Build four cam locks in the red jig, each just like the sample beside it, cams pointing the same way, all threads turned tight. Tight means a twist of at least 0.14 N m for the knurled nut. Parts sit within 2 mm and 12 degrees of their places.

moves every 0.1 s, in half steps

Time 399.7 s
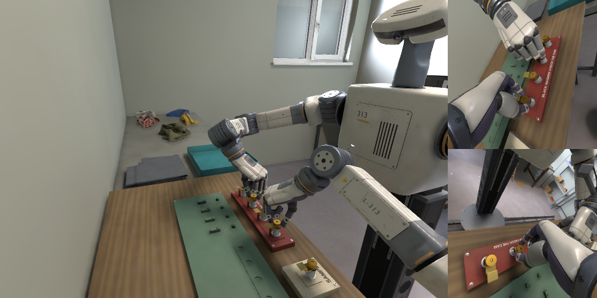C520 R525597411500600500590500456007t515531625i515562626m506543574r490540566l479539559e526560494 L537597378500600500590500456007t515469625i515437626m507456574r490460566l479461559e595576297

R499500502500520500500t501503499i501496499 L500500500500518500500t500499499i500502499
R500502500500548500500t501507498i502492497m500500498r500500498l500500499e517494542 L500502500500548500500t501495498i501506498m500500499r500499499l500500499
R500502500500584500500t501509497i501490496m500500497r500500497l501500497 L500502500498584499500t501491497i501509497m500500497r500500497l500500497
R499500502500606500500i501491497m500500497 L500500500500608500500l501500497
R499500502500616500500m500500497r500500497l501501497 L500498500500614500500m500500497r500500497e475482508
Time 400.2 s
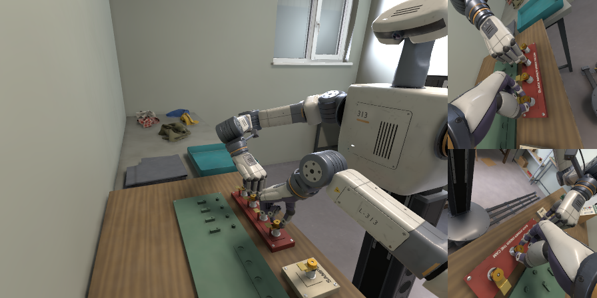C520 R525597411500600501556501417005t514532624i515561625m507543571r490540563l479539557e532559506 L537597378500600498556499417005t516467624i515438625m506456572r490460563l479461557e595571294

R498500501498612501500m500500497r500500497l501501497 L500498500502612499500t499493498m500500497r500500497l501499498
R500500500498608501500t502508498m500500497 L500500500501608498500m500500497l500500498
R500500500498602501500m500500497r500500497l500500498e526510528 L499500502500604500500m500500497r500500497l500500498
R500500500500600500500 L499500502500602500500m500500497r500500497l500500498
R500498500498592499500m500500497r500501497l500500498 L500498500500592500500
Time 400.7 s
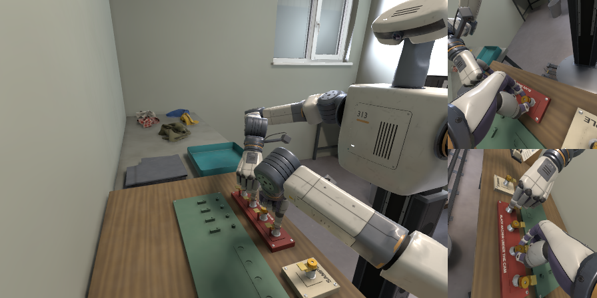C520 R525597411500600501469501405005t515532624i516561626m507544567r490540559l479540554e539559516 L537597378500600499468499405005t515467624i515438625m507456567r490460559l479460554e583568303

R500498500498560501500 L500498500500558500500t500492498m500500497r500499498l500499498
R500498500499526502500m500500497l500501498 L500500500500524500500
Lm500500497
Rm500501498r500501499l500501499 Lm500499498r500499499l500499499
Ri501492498 Li501507498
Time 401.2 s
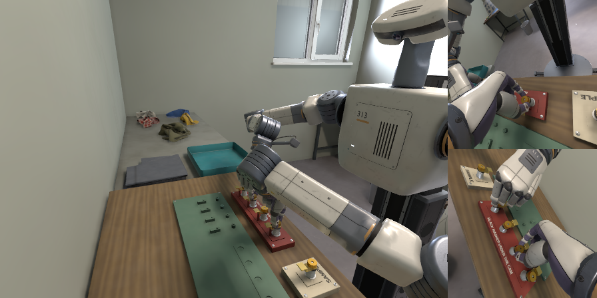C520 R525597411500600500444500417006t515532624i516561626m507544563r490541557l478541551e538561514 L537597378500600500445500417005t515467624i515438625m507456563r490459557l478459552e578567308

R500500500500498500500t501504499i501496499 L500498500500498500500t500496499i500504499
R500500500500496500500t500499500i500501500m500499501r500499501 L500500500500496500500t500501500i500499500m500501501r500501501l500501501
R500500500500472500500t500497500i500502500 L500500500500472500500t500502500i500498500
R502500501501438498500t500496500i499504500e504476516 L500500500500438500500t500503500i500497500
R500500500501414498500 L500500500500412500500
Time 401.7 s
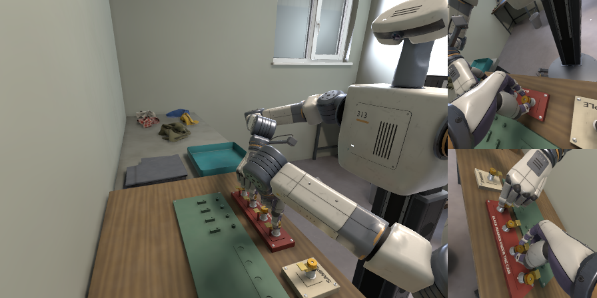C520 R525597411500600501462500407010t515529624i516564626m507543564r491541557l478541551e539559516 L537597378500600499462499407009t515470624i515436625m507456564r491460558l478460552e582568305

R500500500500402500500 L502500499500402500500t500502500i500499500m500500501
R498500499498400499500 L502500501502400501500m500500505r500500502l501501502
R498500499498394499500i500501500m500501503r500500502l500499503 L500500500501394502500t500501500m500500504r499499505l501502503
R500500500500388500500m500500504r499501505 L500502500500390500500t500501500i500499500m500500507l501501505e544530485
R502500501500382500500r500500505l501499506 L502500501500386500500r500501503l500500504
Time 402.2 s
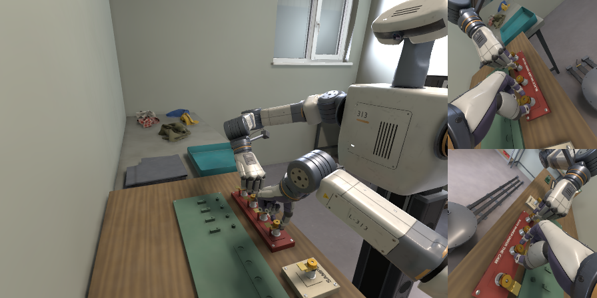C520 R525598412500600500548500412013t515527624i515566626m507544566r490541559l478540553e533559509 L537597378500600499548499412011t515472624i515435625m507456569r490459562l479461556e595572295

R501498498500382500500m499500506 L500500500502384501500m499500505r500501503e507540521
R500500500500408500500r500500502l500500503 L498498501501406502500r500500502l500500502
R500500500500450500500m500500505r500500502l500500502 L498498501501450502500r500500502
L499500502500484500500m500500501r500499502
Rm500500502r500500502 Lr500500501
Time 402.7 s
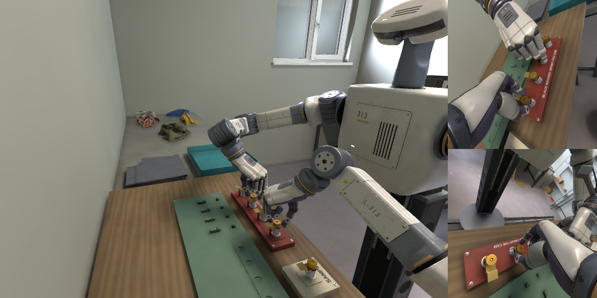C520 R525597411500600499590500457013t515527624i515567626m507543573r490541564l479540558e526560494 L537597378499600500590501457012t515472624i515434625m506457574r490460565l479461559e596578299

Rl500500501
Rt500505500i500493500r500500502 Lt500495500i500504500
R500500500502502501500 L501500498498502499500
R500500500502506501500t500505500i500493500 L500500500498504499500i500505500
R500500500500514500500i500497499 L500500500500512500500t500496500i500505500
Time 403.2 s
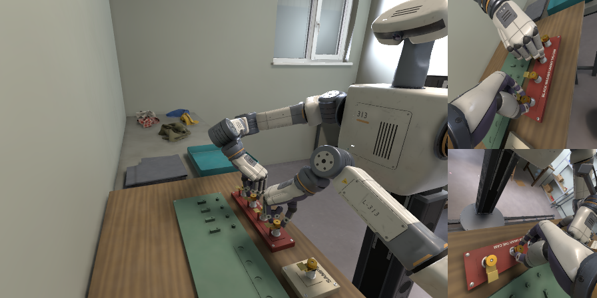C520 R525597411500600500589500455007t515531625i515562626m506543574r490541566l478540559e526560494 L537597378500600499589500455006t515468624i515437626m506457574r490460566l479461559e595578299

R500500500500526500500t501504499i501493498r500500499 L500500500500526500500t500498499i500503499
R500500500500558500500t501509497i502489496m500500497r500500497l501500498e521492551 L501500498500560500500t501493498i501506498m500500498r500499498l500499499
R499500502500592500500 L500502500500592500500t501492497i501508497m500500497r500500497l501500497
R499500502500612500500t501510497m500500497r500500497l501500497 L498500499501610498500t500492498i501509498r500500497l501499497
R499500502498616499500m500500497r500500497 L500500500501616498500m500500497r500500497
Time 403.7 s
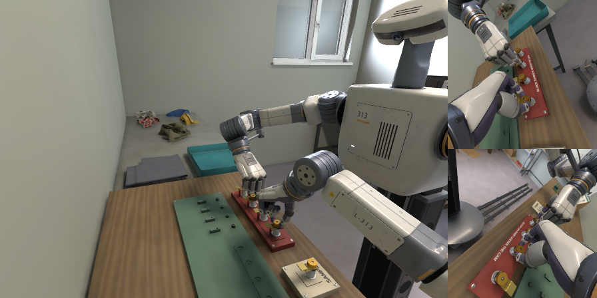C520 R525597411500600501543501410006t514531624i516560626m506544571r490541563l479540557e532559507 L537597378500600499543499410005t516467624i515438625m506456571r490460563l479460556e595573295

R498500501498612501500t502509498m500500497l500500498 L500498500501612498500m500500497r500500497l501499498
R499500502498606501500m500500497r500500497l500500498 L500500500502606501500m500500497r500500497l500500498
R500500500499602502500e521514520 L500500500500602500500
R502500501500602500500m500500497r500500497l500501498 L500500500500602500500m500500497r500499497l500500498
R500500500498584501500 L500500500500584500500
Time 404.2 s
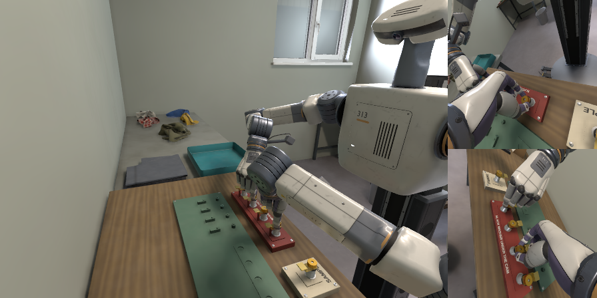C520 R525597411500600500456501410006t514531624i516560626m506544567r491540559l479540554e539559516 L537597378500600500456500410005t516467624i515438626m506456567r490459559l479460553e582569304

R498498499498548501500t503510497m500500497r499501497l500501498 L500500500500546500500
Lm500500497r500499498l500499498
Rm500501498l500501498 L500500500
hold
Rt502509498m500501498r500502499 L500500500500500500500m500499498r499499499l500499499
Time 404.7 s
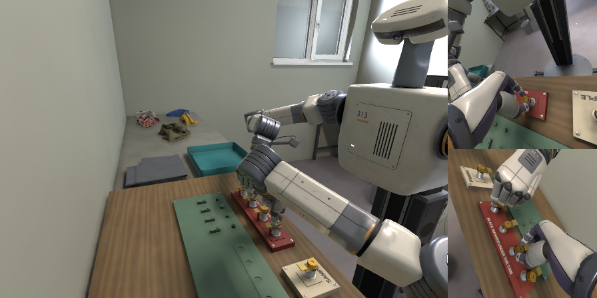C520 R525597411500600500445500417006t515531624i516560625m506545564r490541557l478542551e539561515 L537597378500600500445499417005t515467624i515438626m506456564r490458557l478459551e579568308

hold
R502500501
hold
R502500501
hold
